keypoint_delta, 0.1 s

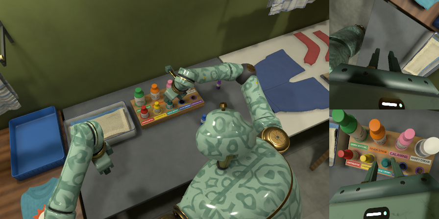R -12 860 722, -33 89 31, 66 -2 75, 37. L -235 776 347, 0 100 1, -59 -1 81, 25. Base. Camera 967, -3 80 60, 100 4 0

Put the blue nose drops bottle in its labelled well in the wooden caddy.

R501488500503501498503501498 L500500500 B500500500
